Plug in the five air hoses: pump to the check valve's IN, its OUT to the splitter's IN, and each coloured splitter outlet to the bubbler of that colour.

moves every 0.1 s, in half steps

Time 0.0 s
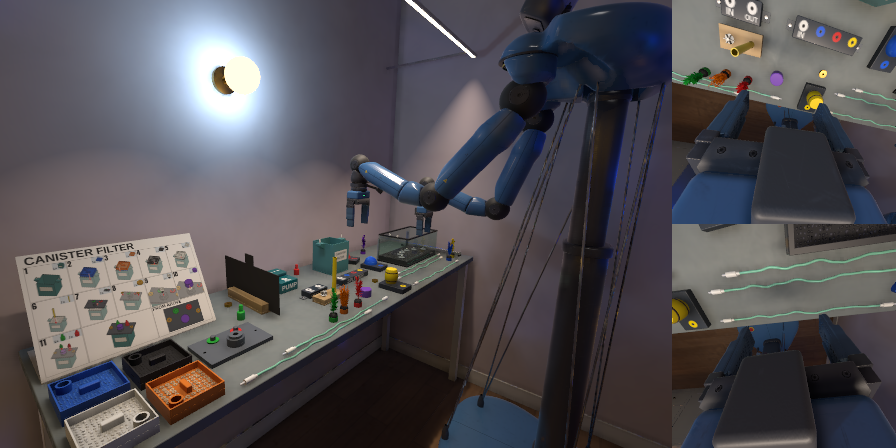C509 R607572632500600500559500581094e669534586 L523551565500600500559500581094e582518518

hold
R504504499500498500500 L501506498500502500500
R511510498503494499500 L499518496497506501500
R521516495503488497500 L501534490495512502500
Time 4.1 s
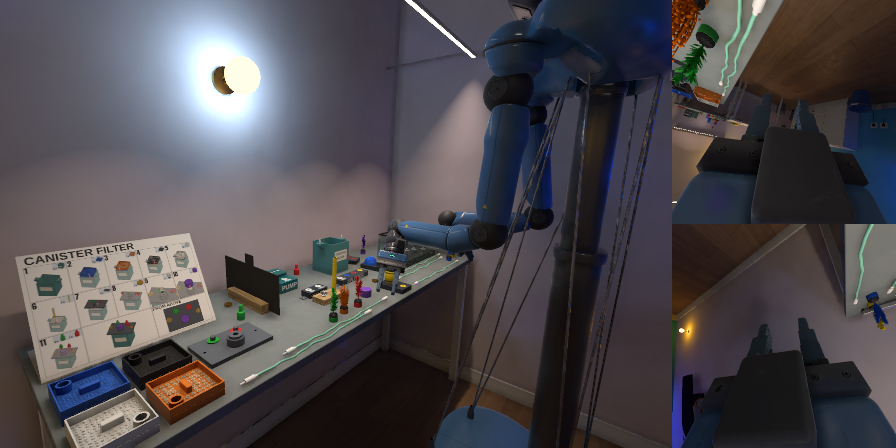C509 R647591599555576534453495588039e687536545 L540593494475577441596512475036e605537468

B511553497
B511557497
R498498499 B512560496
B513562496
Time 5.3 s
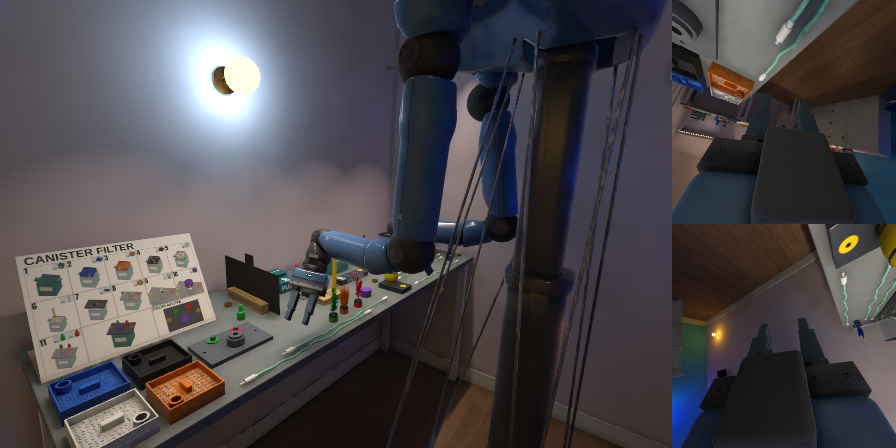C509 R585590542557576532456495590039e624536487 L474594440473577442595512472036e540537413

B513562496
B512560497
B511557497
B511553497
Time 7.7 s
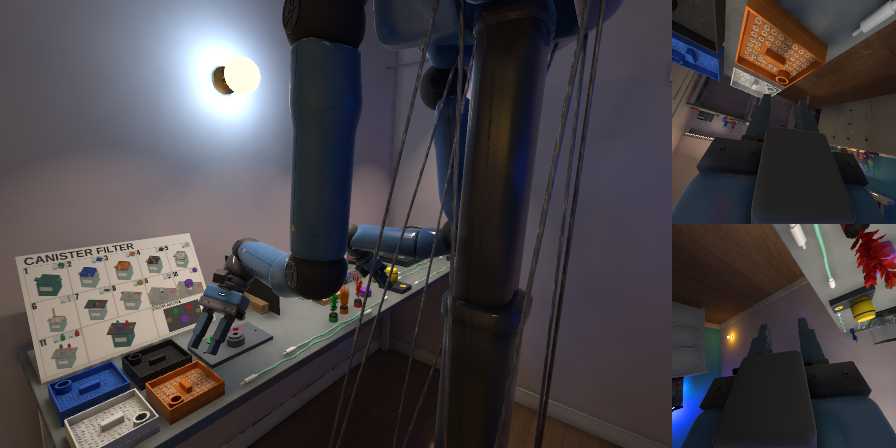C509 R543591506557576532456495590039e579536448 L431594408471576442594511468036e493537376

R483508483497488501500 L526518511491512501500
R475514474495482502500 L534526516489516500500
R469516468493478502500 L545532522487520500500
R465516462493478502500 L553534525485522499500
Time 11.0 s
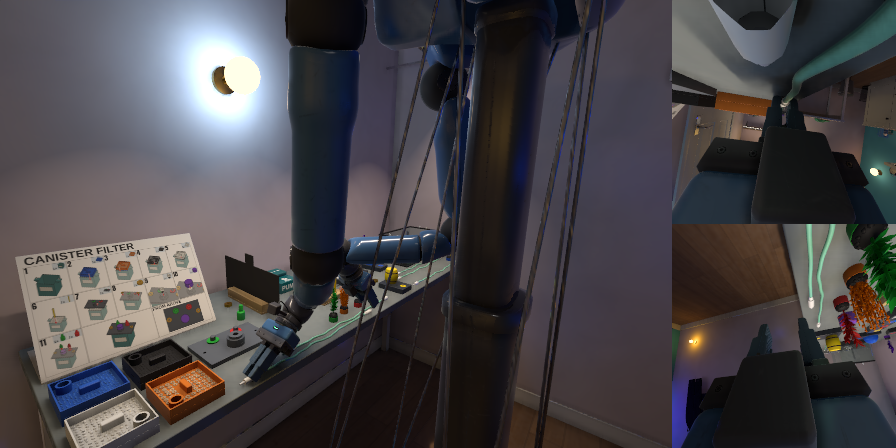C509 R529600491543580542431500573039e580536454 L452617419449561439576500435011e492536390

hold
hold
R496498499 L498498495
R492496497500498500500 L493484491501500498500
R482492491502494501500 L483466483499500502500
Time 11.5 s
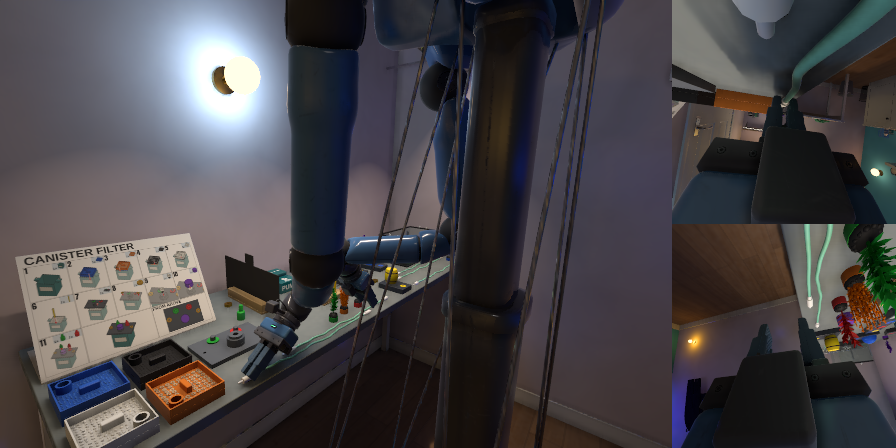C509 R528599490543580542430499572039e580536454 L451615418449561440576500435010e492537387

R472490484504490501500 L473454474497502503500
R459496479506490502500 L461452461
R450506478508492501500 L447454452499502502500
R445518481510496497500 L440462447502502501500
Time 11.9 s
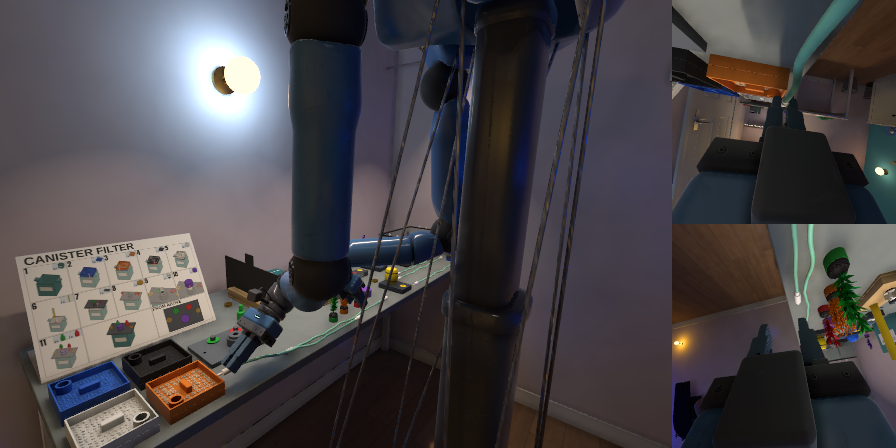C509 R518600486540577549426495567039e575537457 L442605409448561440576500435010e494537376

R447528483511502493500 L437470444503502499500
R447536483512506489500 L435478443503502499500
R447536481512510485500 L435486443
R454528480510510484500 L443494450500502500500
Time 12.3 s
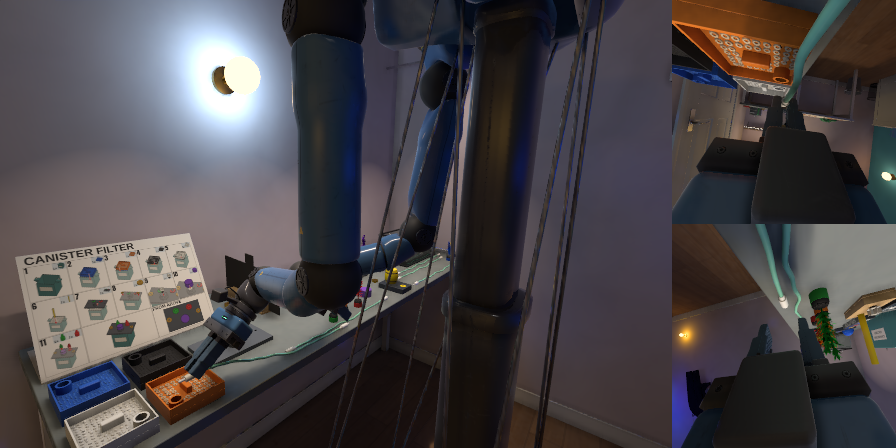C509 R506607482549568554429496570039e554537456 L428600396449563441575500434010e498537368

R464520481505508485500 L455498461
R474514484504504489500 L468500472
R481506489503502492500 L479502480497500501500
R490502492499502496500 L489502490
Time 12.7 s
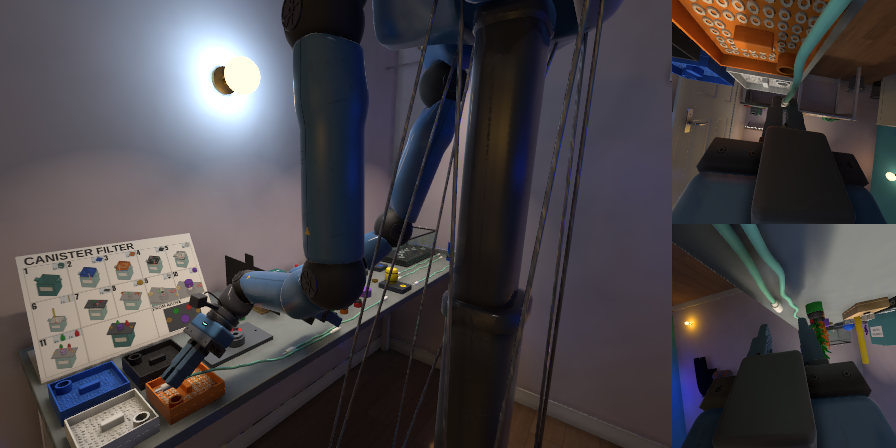C509 R501609479556562554431499572039e538534454 L421601390448562441575499434010e500537367

R495500496499502497500 L493500495499500502500
hold
hold
L500500500
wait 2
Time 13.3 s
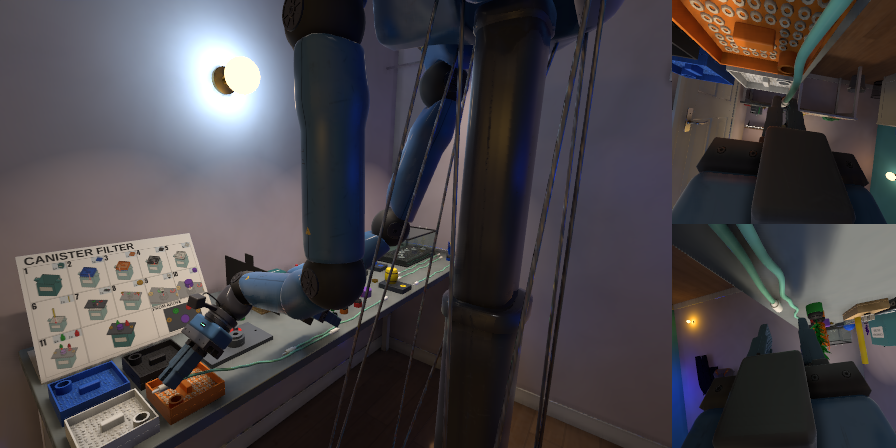C509 R500610478557562554431500573039e536533454 L421601390448562441575500434010e500537368

R503506497500498500480
R508510494500496500500
R508512496500496500500
R505514498
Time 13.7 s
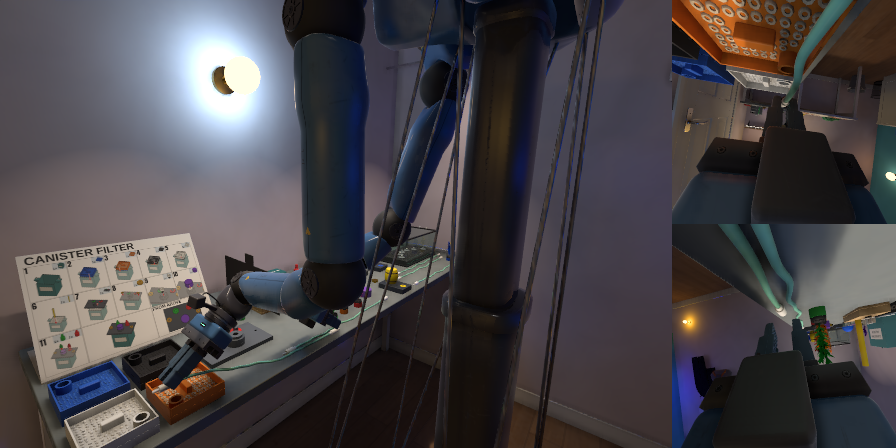C509 R502612478556562555430500571019e536533454 L421601390448562441575500434010e500537368

R503514499
R501514498
R500512500
R503510499
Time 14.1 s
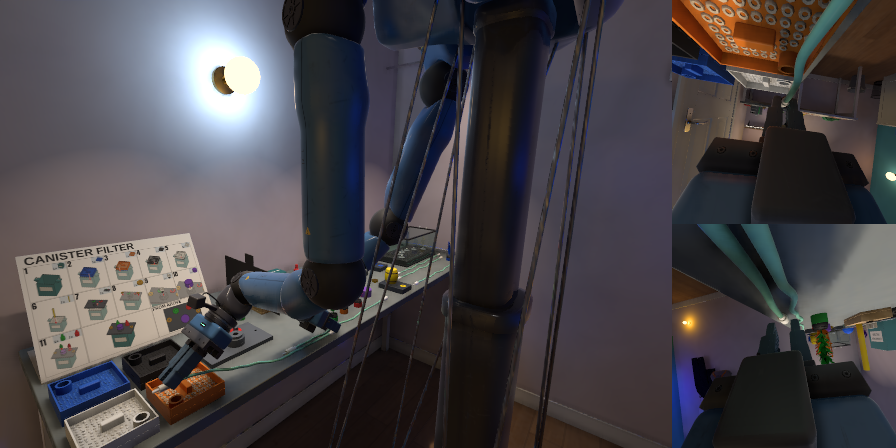C509 R502615478556562555430500571019e534533453 L421601390448562441575500434010e500537368

R503506497
R504504495
R506504496
R506506496
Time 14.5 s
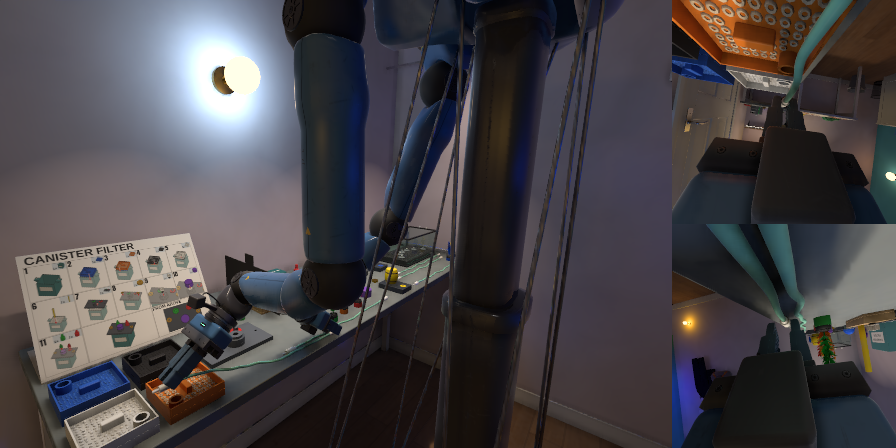C509 R503616477556562555430500571020e534533453 L421601390448562441575500434010e500537368

R503508497
R500508500
R500506500
R500504500
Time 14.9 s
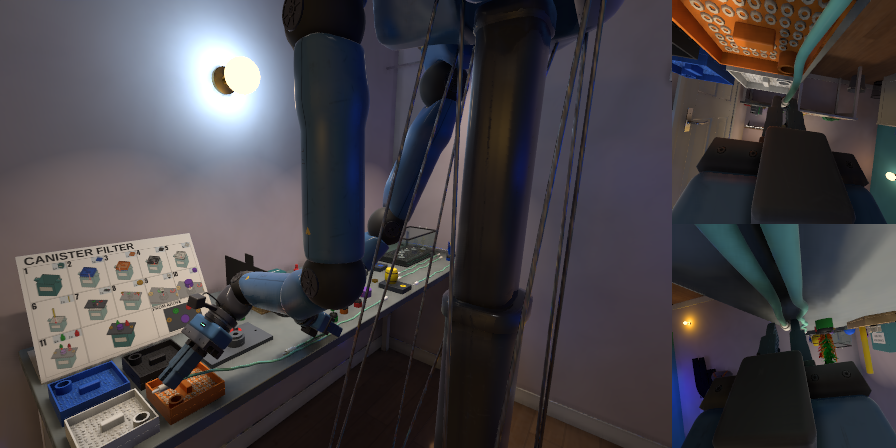C509 R503617476556561555430500571019e533532453 L421601390448562441575500434010e500537368

hold
R500504500500498500480
hold
hold
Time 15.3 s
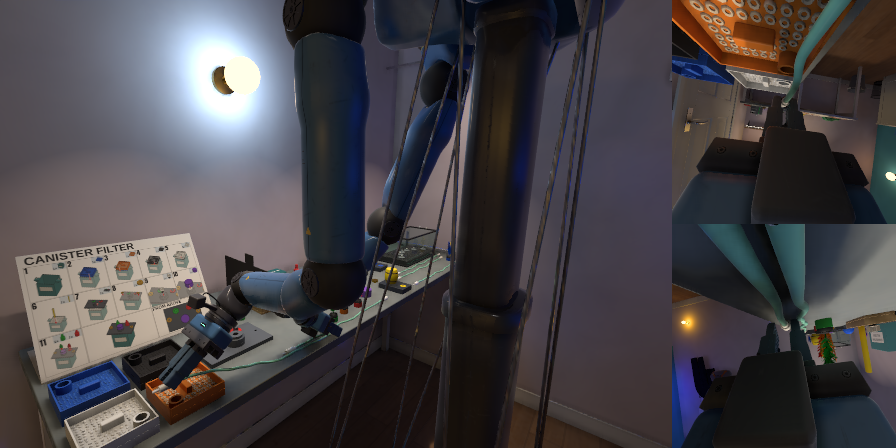C509 R503617476556561556429500571019e532532452 L421601390448562441575500434010e500537368

hold
hold
hold
hold
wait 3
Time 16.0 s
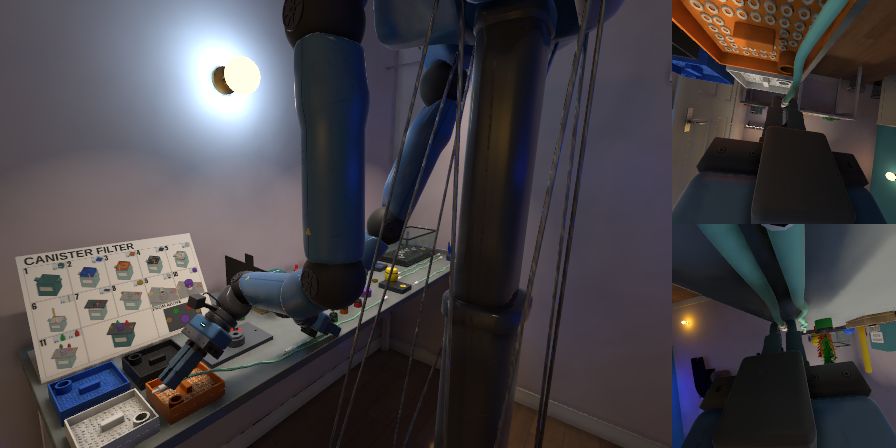C509 R503617476556561556429500571011e532532452 L421601390448562441575500434010e500537368

R502496501496500505500 L501488503503500497500
R504484501493500508500 L504478508508500494500
R512472502488500511500 L513472524513496492500
R522466504484500516500 L525472538519492488500
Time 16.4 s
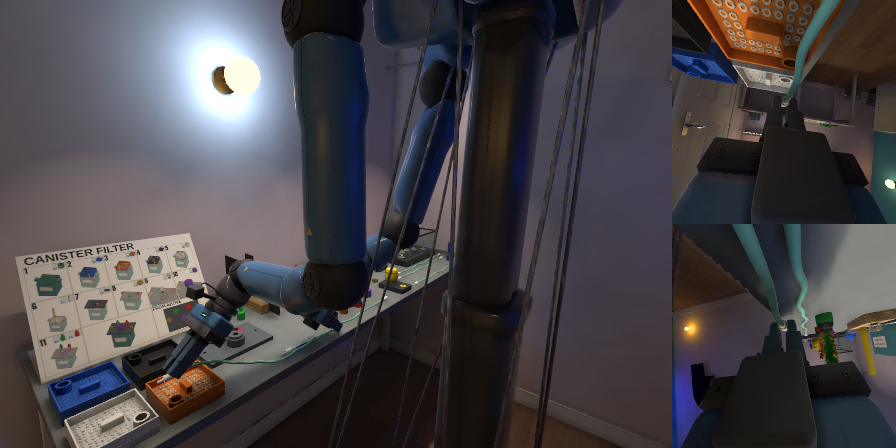C509 R505613476552569551429500571011e542535454 L422596394452569445576501435010e501537366

R534462506480502521500 L533476556526490486500
R542458506477502524500 L539482571529488485500
R546452508475504523500 L543484577529486485500
R546446508475504523500 L543486577531486484500
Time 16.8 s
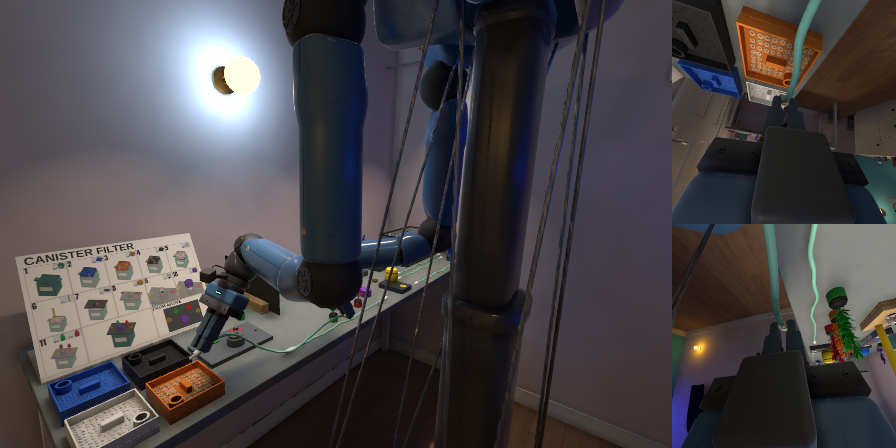C509 R514603478539585536431501572011e566537457 L431592409465584458582506443010e498537368

R547442506476504525500 L539490575531488484500
R545440505476504525500 L536490572531488484500
R538446505480504521500 L532490560527490484500
R529458502484504516500 L525492549523492489500
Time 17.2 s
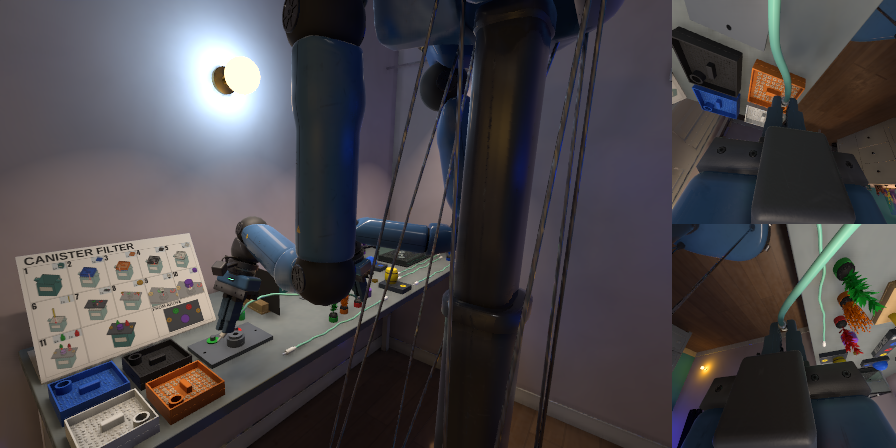C509 R523591479524595520433501574011e586535453 L439590423478594475587507452010e496537371

R521470501488504511500 L518496538518492491500
R514480503491502507500 L513498528513494494500
R508490501494500504500 L509498518508498496500
R506496500497500503500 L505500510505500498500
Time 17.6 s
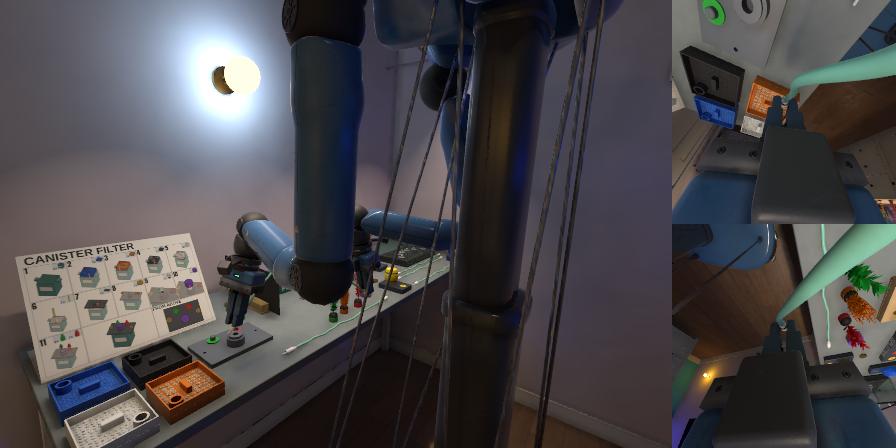C509 R526587479519597513434502575011e591533449 L441589429483597483589508455010e495537372

hold
hold
hold
B501497500
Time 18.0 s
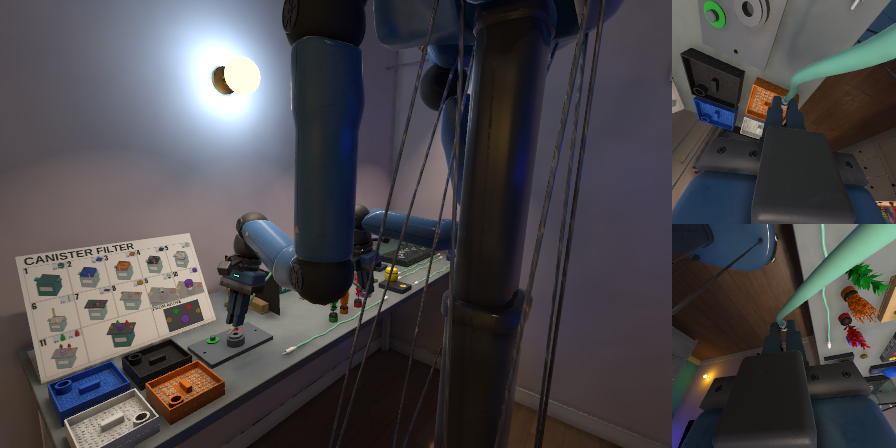C509 R526587479518597513434502575011e591533448 L442590429483597483589508455010e495537372

B504488500
B509476500
B513464500
R504502512 L504498512 B516454500
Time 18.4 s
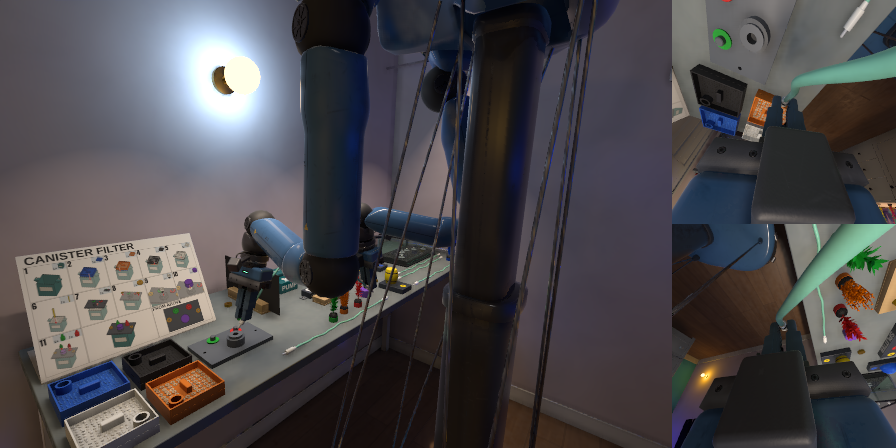C509 R530587490518597514434502575011e595533458 L446590440483597484589508455010e499537382

B518447500
B520443501
B521442501
B520445500
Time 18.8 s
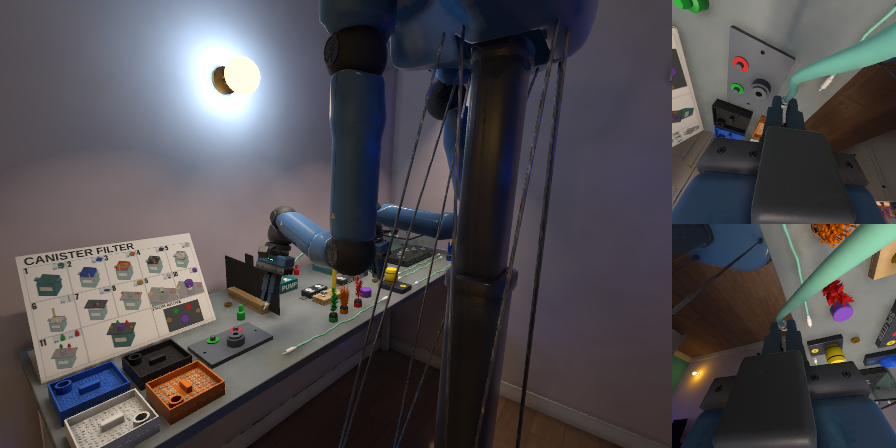C509 R540587517518598513434502575011e604533482 L456589467483597483589508455010e508537406

B517451500
B514458500
B511467500
B508479500
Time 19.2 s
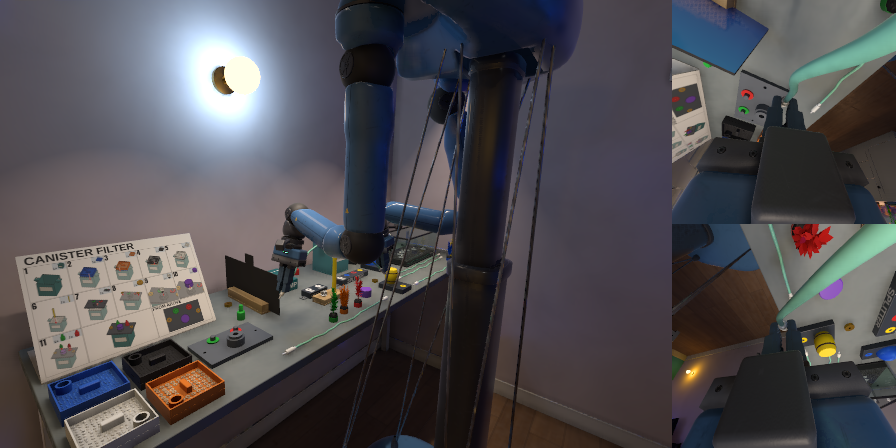C509 R546587535518598513434502575011e611533501 L462589484483597483589508455010e515537426

B503491500
hold
hold
hold
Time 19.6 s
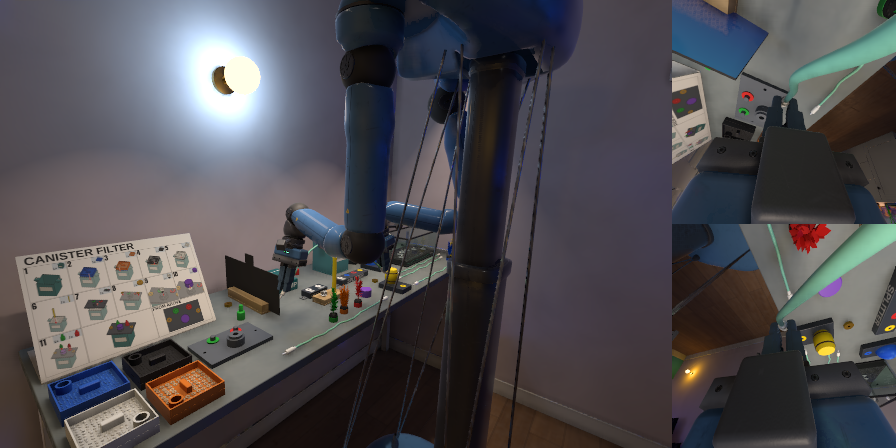C509 R546587534518597513434502575011e612533503 L462590484483597483589508455010e516537428

hold
hold
B500500500
hold
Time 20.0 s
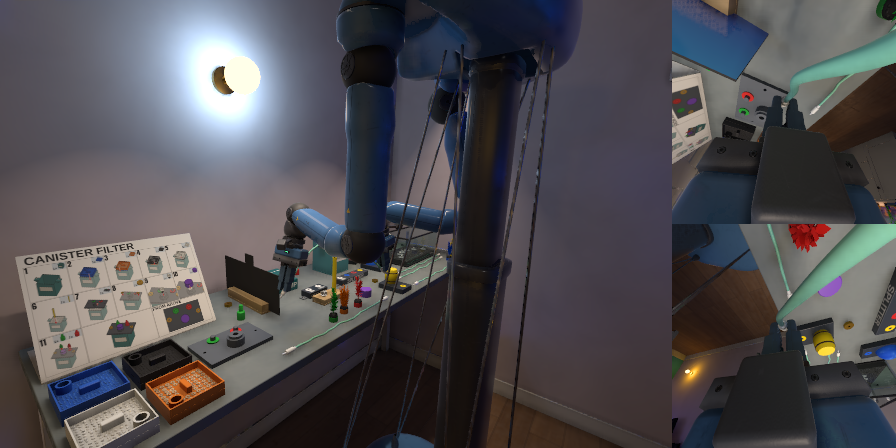C509 R547587535518598513434502575011e612533503 L462589485483597483589508455010e516537427

hold
hold
hold
hold
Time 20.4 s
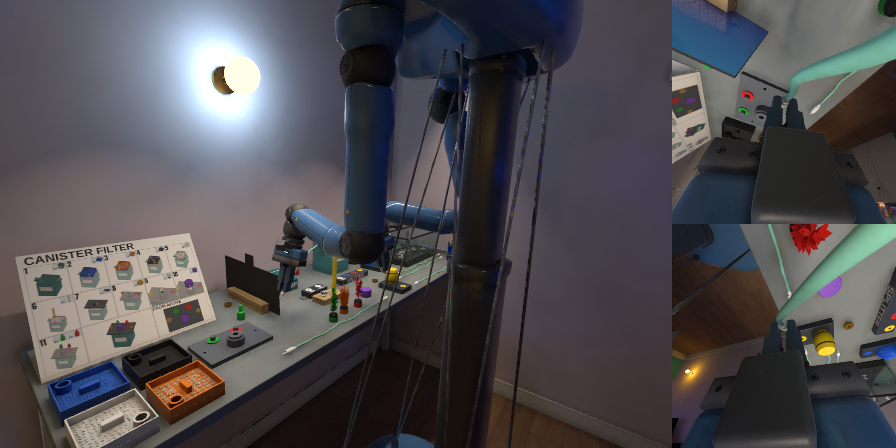C509 R546587534518597513434502575011e612533503 L462590484483597483589508455010e516537427

hold
R495502509497502503500 L506498513503498499500
R486504516494502504500 L512498526508496494500
R471506528490502509500 L514496543513494492500
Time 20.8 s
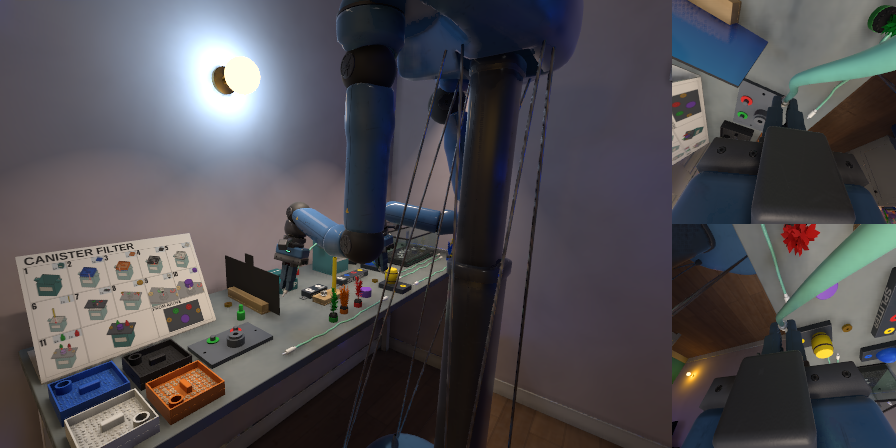C509 R544588537516598510434503575011e610533502 L464589488486598487590507458010e515537428

R457508538486502514500 L516496563517492489500
R442510550483502517500 L511498582522490485500
R429510557482498521500 L505500593527488484500
R421508557479496522500 L498500597529488485500
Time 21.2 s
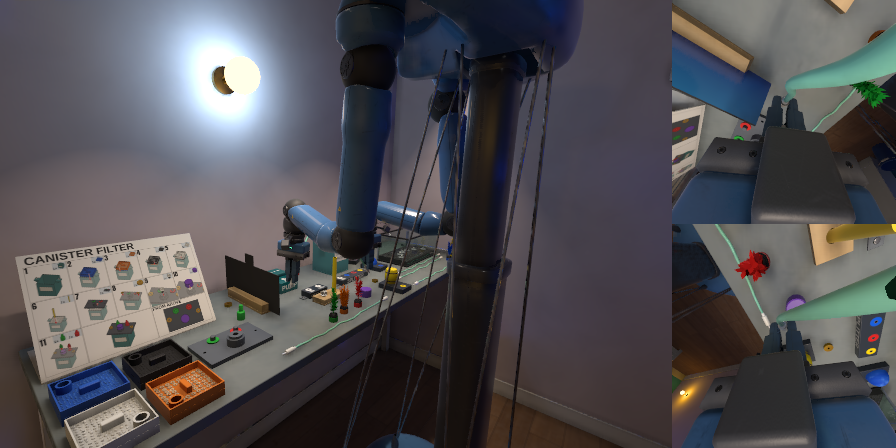C509 R530590548502600496434504575011e597536503 L466589506497600503594504466010e511537436

R417508553479494522500 L491500597529488485500
R416506546481492523500 L486500595528488487500
R412504539481492523500 L480500593530488487500
R408504533481492525500 L475502593531486490500
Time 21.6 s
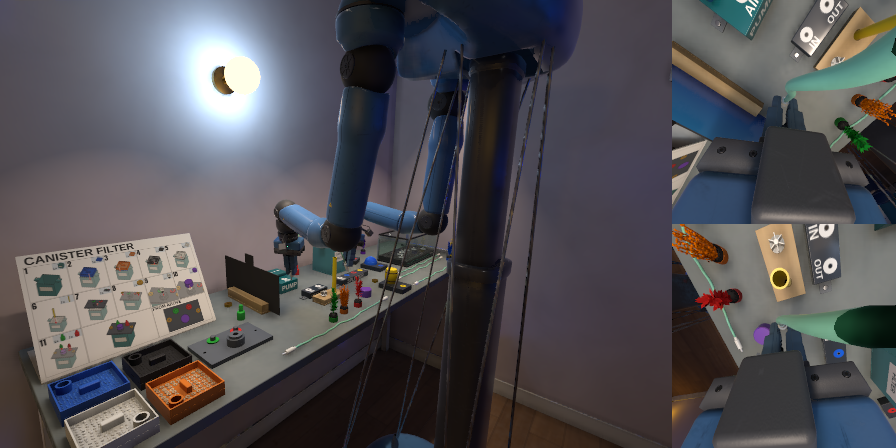C509 R511591558485597480429504570011e581537515 L462589528506597525597501476010e504535445

R406504526479492524500 L473502594531486490500
R406506513479494524500 L468504595531486492500
R406510503479498524500 L464504595530484494500
R410516485479500524500 L466506596531484496500
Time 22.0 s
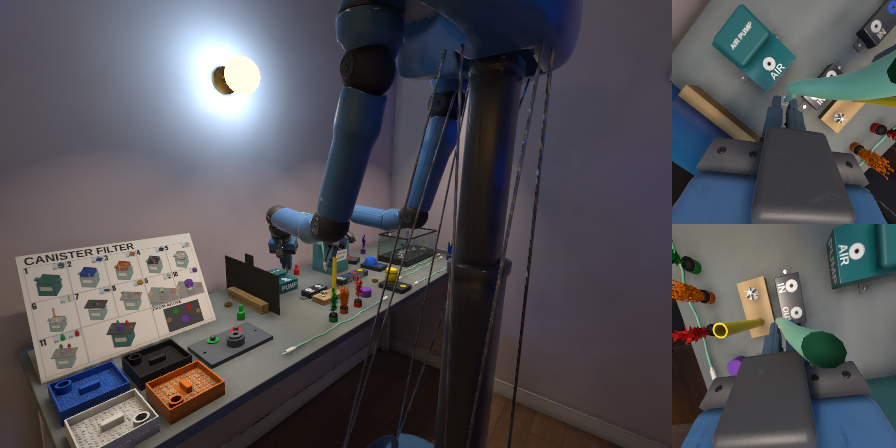C509 R490594560469588463426502567011e568535527 L455590549507588547599499487010e497532455

R417522471481504523500 L469510589530486498500
R439528463485506518500 L476516568523488500500
R460530463490508511500 L485520548516490502500
R478530471495506507500 L493524525
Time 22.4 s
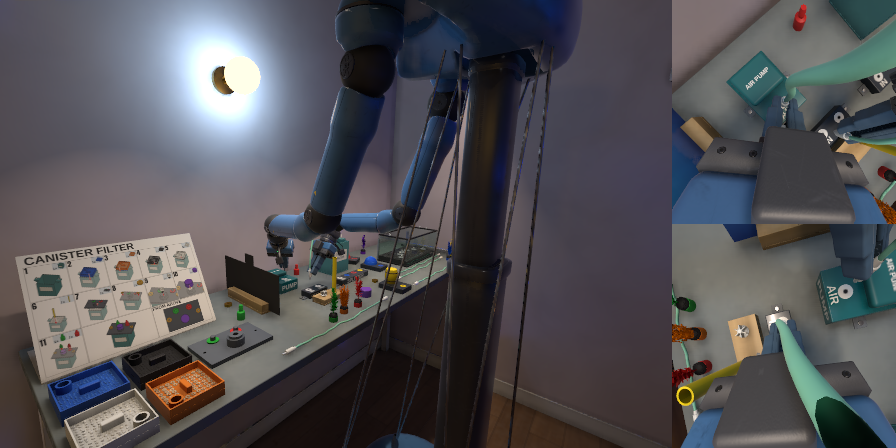C509 R478600553458580456429501570011e562533530 L451595563504580560600499495010e492528463

R492526480499504504500 L499524510503498503500
R499516491 L499516504
R501510498 L500510500
hold
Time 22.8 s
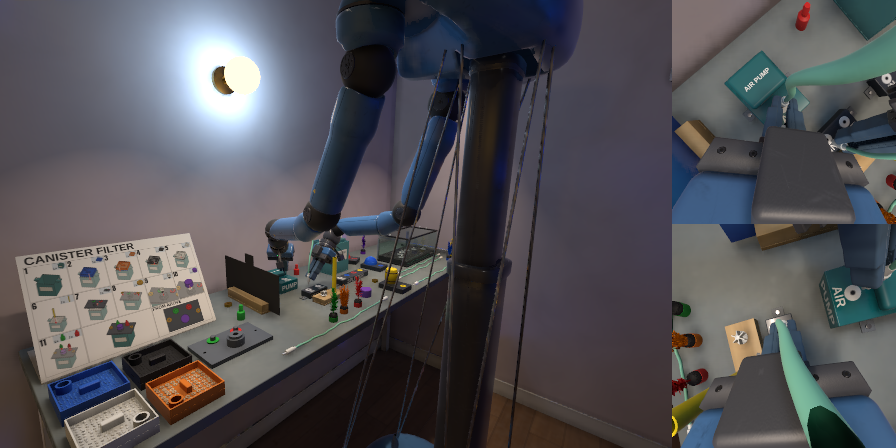C509 R477603551456579457429500571011e562533529 L450598564502579561600500496010e491527464

hold
hold
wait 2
R502508494 L501508496
R503516492 L500516494503500499500
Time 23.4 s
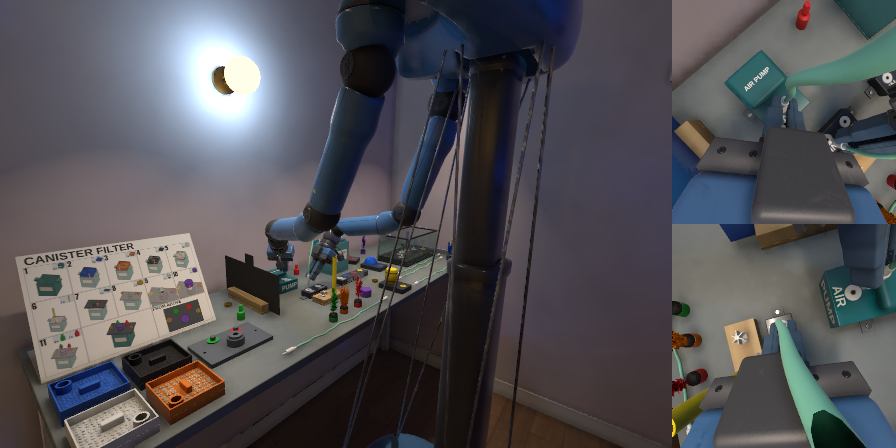C509 R477604551456579457429500571011e562533529 L450598563502579561600500496010e491527464

R502518494 L499518496
R499516497 L501516498500500500500
R498514499 L500514500
R501512498 L500512500
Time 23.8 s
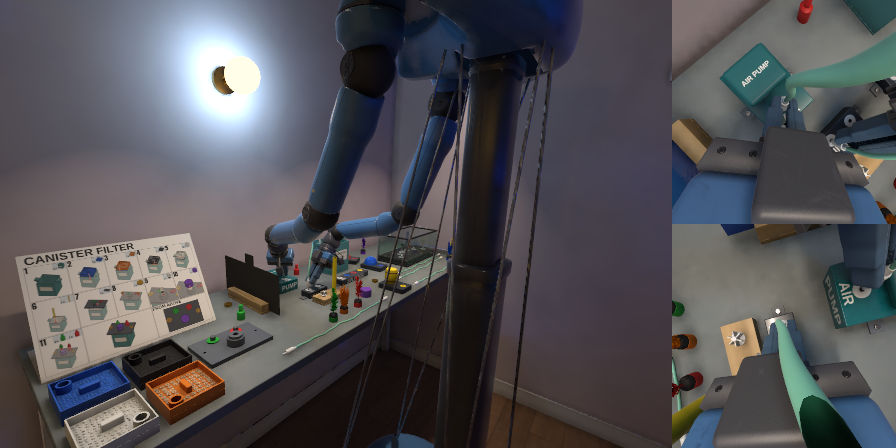C509 R477608550456579457429500571011e561533530 L450602563503579561600500496010e490526465

R501510498 L500510500
R500510500501500498500 L503510499497500501500
R503518499 L503518499496500501500
R503522499501500496500 L503524499494500498500
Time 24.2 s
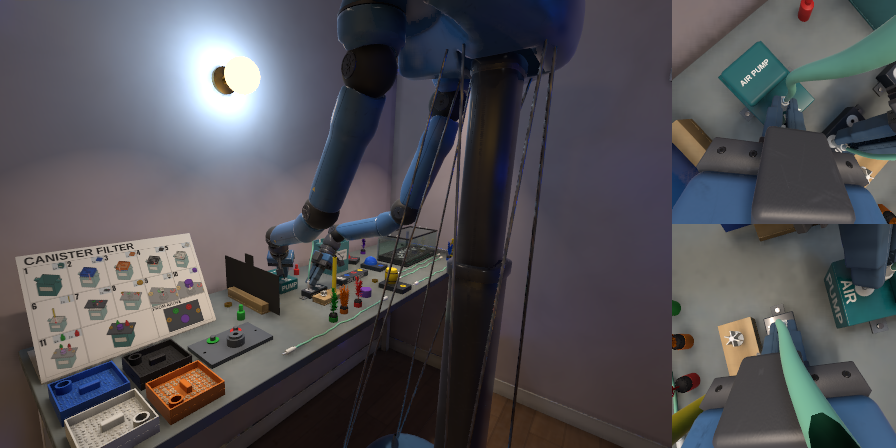C509 R477609550456579457430499571011e560532530 L450603563502579561600501496010e490525466

L501522496
R503516499
hold
hold
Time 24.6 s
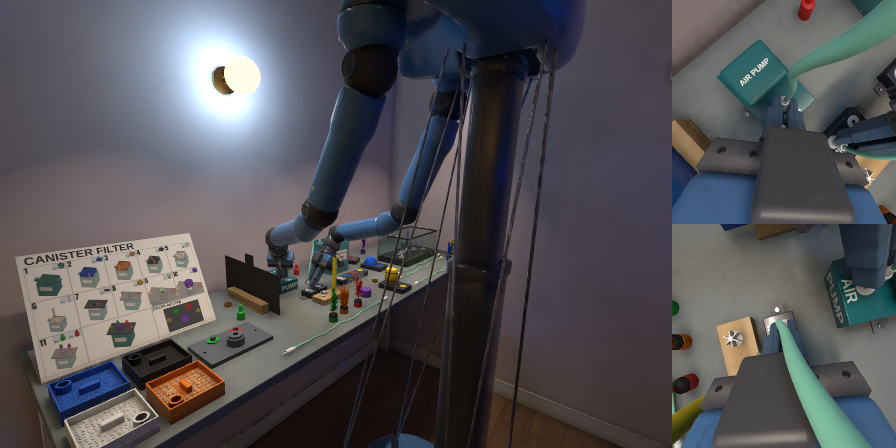C509 R477610550456579457430499571011e560532531 L450604563502579561600501496010e489525467

R503522497502500494500 L504524495494500500500
R503530497505500493500 L504530495492500499500
R503534497 L504536495
R503538497503498492500 L505542493491502497500
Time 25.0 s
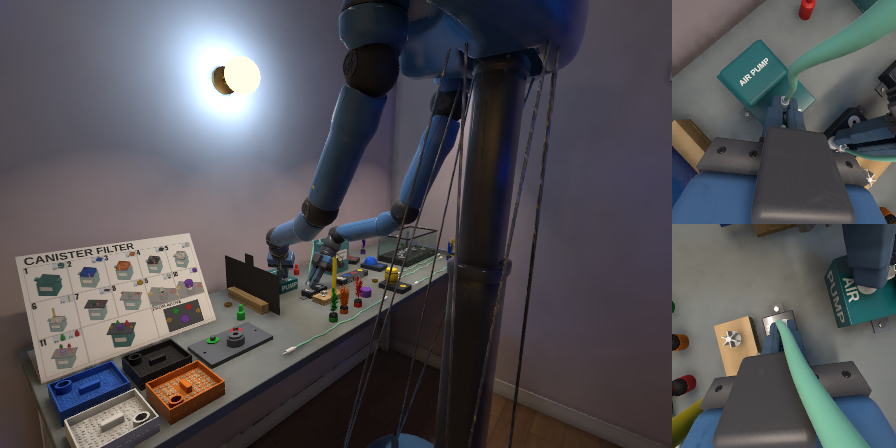C509 R477611550456580459430498571011e560532531 L450604563501579561600501496010e489524468

R503538497 L505544493488502498500
R503538497503500491500 L505548493
R504540495
hold
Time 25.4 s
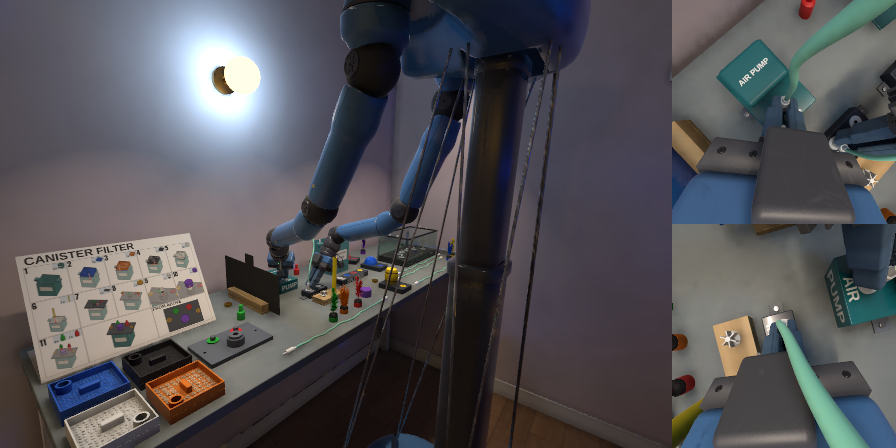C509 R477611550456580459430498571011e559532531 L450605563501579561600502496011e488524469

R504538495
hold
hold
L506542494482500496500
L506542494479500495500
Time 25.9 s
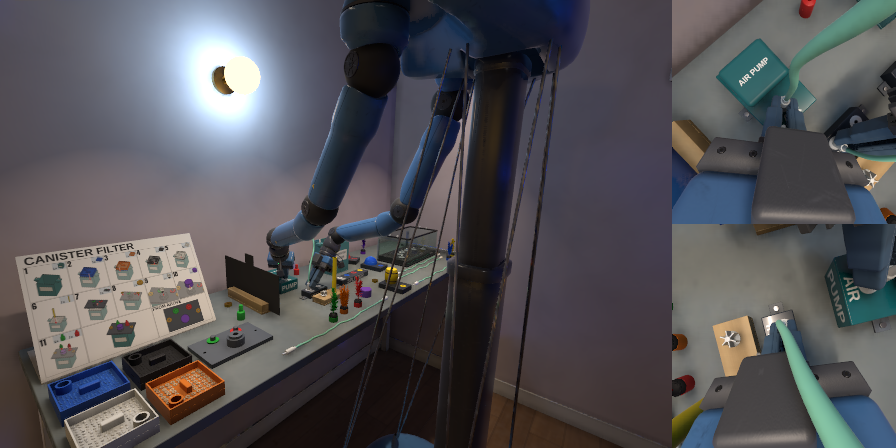C509 R477611550456580459430498571011e559532531 L450605563501580560600502496011e488523469

L505540493486500493500
L505540493494500492500
L505540491499502496500
L506542489502502501500
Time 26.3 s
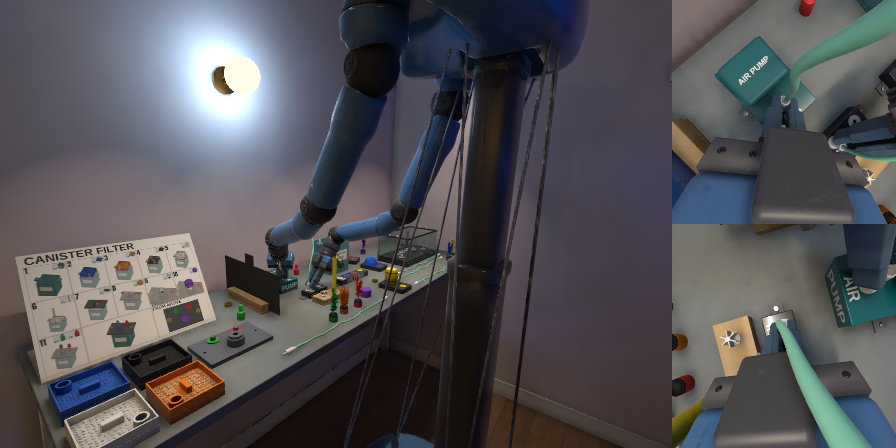C509 R477611550456580459430498571011e559532531 L450605563503579561600500496011e488523469

L507542492492500504500
L506538494482500502500
L506536494482502498500
L506536494485502495500
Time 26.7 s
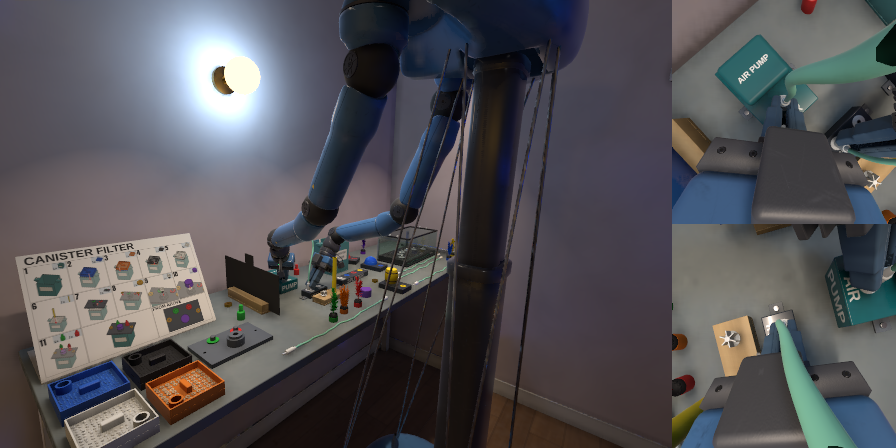C509 R477612550456580459430498571011e559532531 L450606563500580559600503496011e488524469

L506536494489502494500
L506536494493502495500
hold
hold
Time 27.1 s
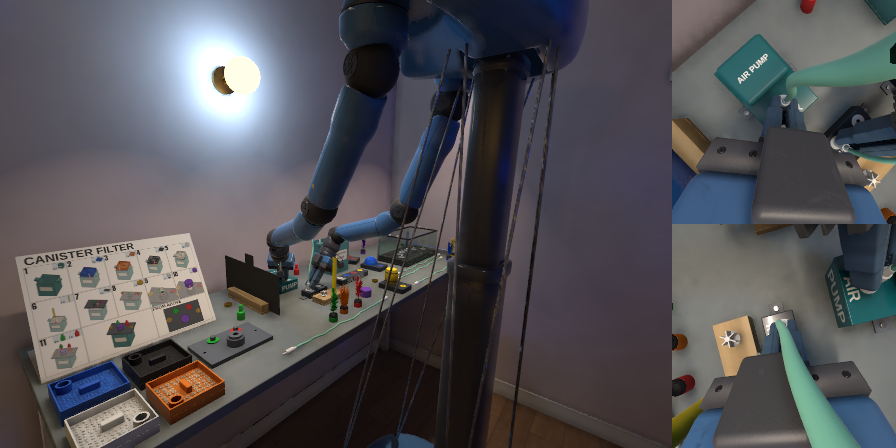C509 R477612550456580459430498571011e559532531 L450606563501580560600502496011e488523469

R503526497500500494500 L503526497495500496500
R503516497497500497500 L501516498499500496500
R503508499496498499500 L501508498501502496500
R501502498496498499513 L500502500501502498513
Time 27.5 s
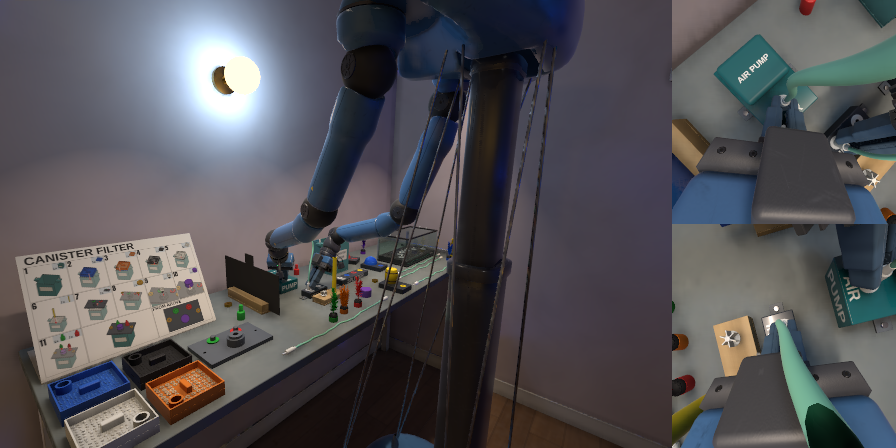C509 R477612551456579457429499571011e560532531 L450606563503579561600500495011e489525467

R501500498 L500500500500500500500
hold
R501500498500500500500
hold
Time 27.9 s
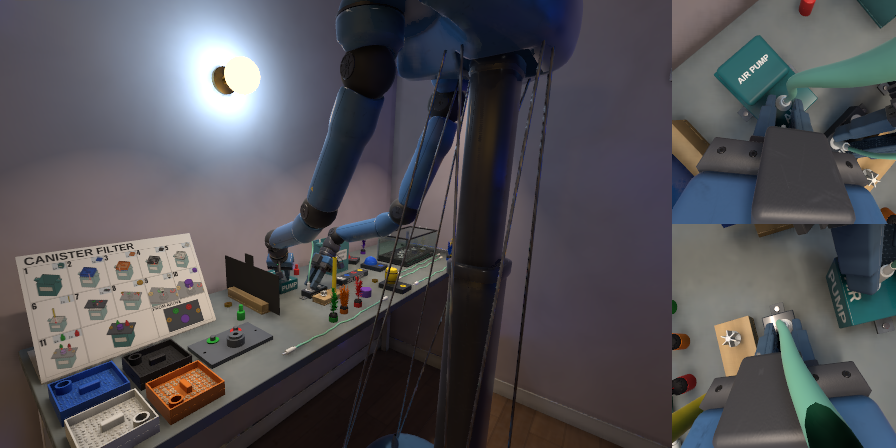C509 R477611550456579456429500571024e560532531 L450606563503579561600500495024e489525467

hold
hold
hold
R507494509 L500494489
R515488522501500498500 L502486477498500499500
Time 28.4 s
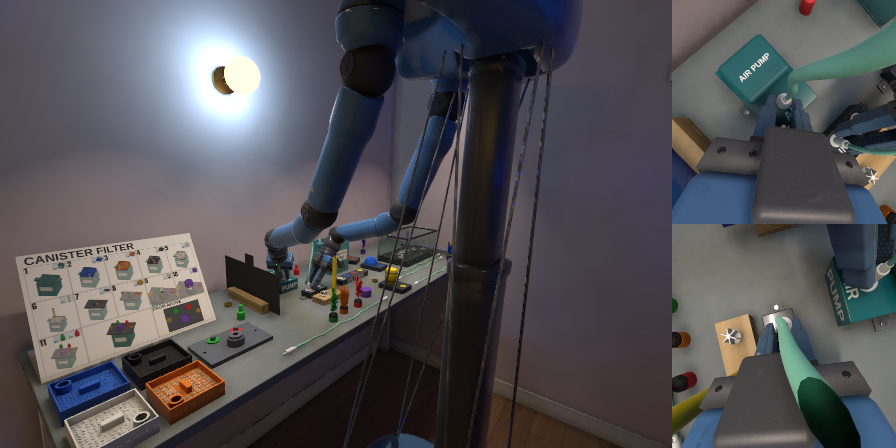C509 R478611552457579456429500571024e560532531 L450605561503579561600500495024e490526466

R518478540505498493500 L506478460491498501500
R515468554511496487500 L509468446483496505500
R512464562516494480500 L514464435475496506500
R510464563519492475522 L521464429468496508512
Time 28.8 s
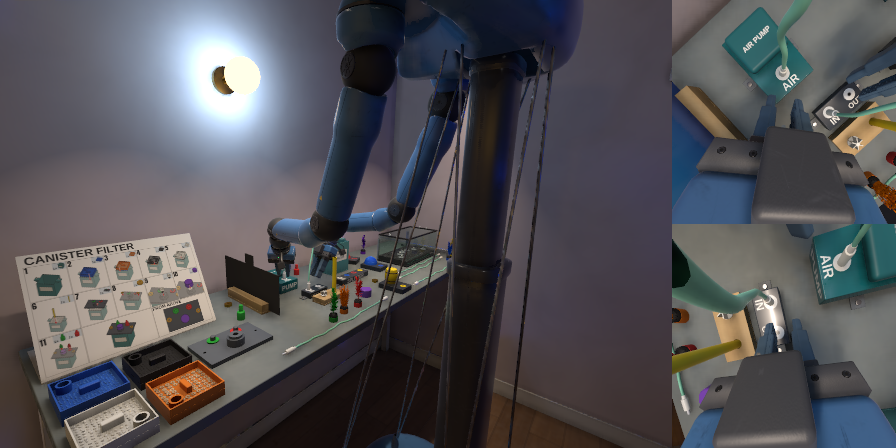C509 R481603564467587462427502568024e559531534 L453598549498587548600503498024e496531456

R508466556524488475500 L525470430465496509500
R514470543523488476500 L524476432463498508500
R525474532525488477500 L526480433463500508500
R535476521527486478500 L527482431463502508500
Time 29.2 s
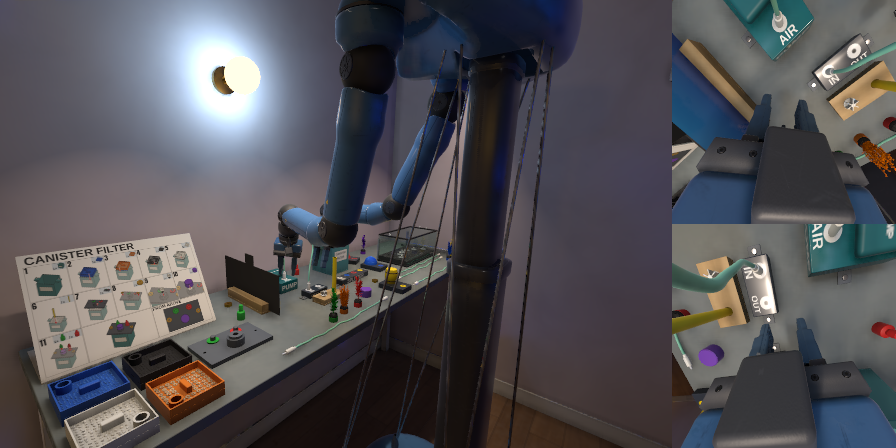C509 R485597573487597478421504562043e554529536 L458593534492597523600509497036e502534451

R548480508526484480500 L528486427463504508500
R558484499528484482500 L529488423464508506500
R568488488529484483500 L529494419464510506500
R578490479529484483500 L527498416463514508500
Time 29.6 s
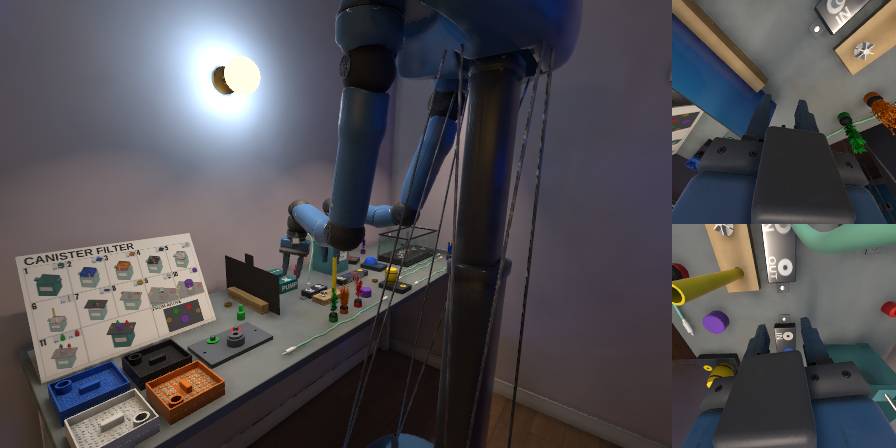C509 R499593572502600499415502553046e561533528 L464590517486599498598513488036e506535447

R587494471529484485500 L526502414465516509500
R593498465529486489500 L524504413468516508500
R593502459527486490500 L522508414470518506500
R592504456527488490500 L520510414472518507500
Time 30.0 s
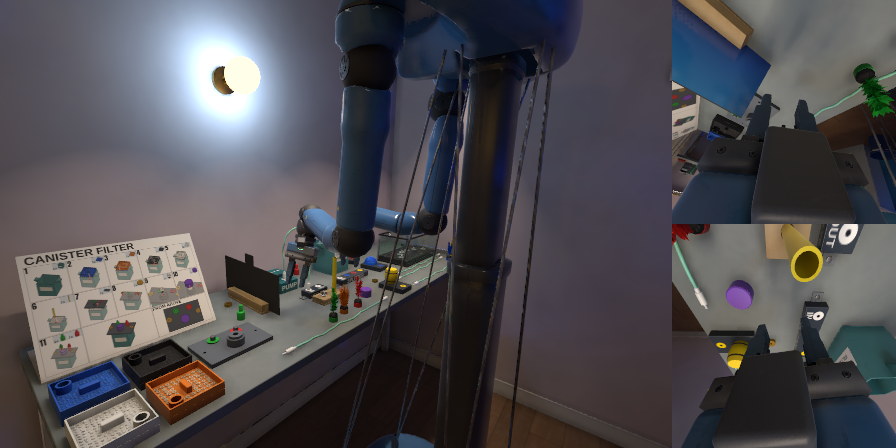C509 R519593564509597521410500543046e580537514 L469591498479595477595515472036e511537438

R588508455527490490500 L516512414472518507500
R587512452527490490500 L514516414472520507500
R583516451529490491500 L512520413472520507500
R579520451529492489500 L509522410469520508500
